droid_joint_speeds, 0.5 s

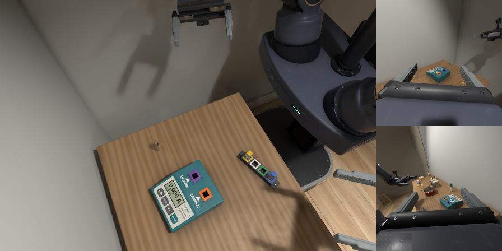R joints 4 15 -13 124 83 71 43, 428 -101 1101, 39 92 -7, 91 -39 -13, 110. L joints 60 12 -5 125 71 86 21, 354 334 1052, 76 -64 -7, -65 -76 -9, 110. Torso joints 507. Camera 642 312 1539, -18 -43 -88, -91 40 -1

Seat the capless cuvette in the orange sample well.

[-0.03, 0.14, 0.00, -0.19, -0.12, -0.08, 0.07, 0.36, 0.00, 0.00, 0.00, 0.00, 0.00, 0.00, 0.01, 0.00, 0.000]
